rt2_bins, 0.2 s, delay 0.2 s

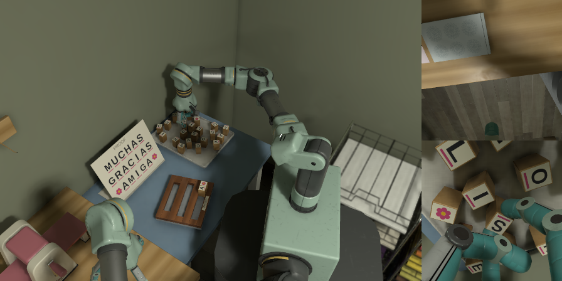R 484 -512 47, 0 0 -100, 96 26 0, 28, tips 0 27 106, 18 8 147, -17 8 147. L 411 226 248, 0 0 -100, 0 -100 0, 142, tips 0 82 147, 71 -41 147, -71 -41 147. Base. Camera 119 580 1161, 16 -66 -73, -97 -23 0

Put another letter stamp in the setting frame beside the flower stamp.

0 128 128 149 128 128 130 231 128 128 128 128 128 128 128 128 128 128 128 128 128 128 128 0 128 128 128 128 128 128 128 128 128 128 128 128
